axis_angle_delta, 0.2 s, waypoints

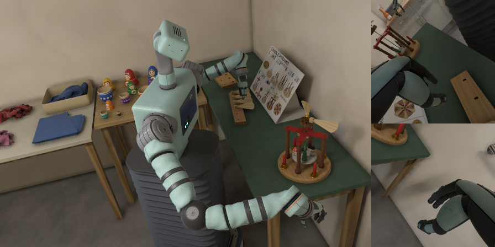R 574 -272 943, 0 0 -100, 72 70 0, 35, tips 12 15 104, 18 63 106, 4 63 105. L 193 498 943, -8 0 -100, -47 88 4, 14, tips 13 -21 105, 13 -58 106, 5 -36 63. Base. Camera 548 -1029 1897, -35 74 -57, 93 32 -16

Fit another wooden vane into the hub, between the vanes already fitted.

right position: 0.0 0.0 0.0; gripper: 3.5; thumb: 0.0 0.0 0.0; index: 0.0 0.0 0.0; middle: 0.0 0.0 0.0
left position: -3.2 3.2 -3.0; rotation: -0.17 -0.01 -0.98 6.6; gripper: 1.4; thumb: 0.0 0.0 0.0; index: 0.0 0.0 0.0; middle: 0.0 0.0 0.0
base: 0.0 0.0 0.0
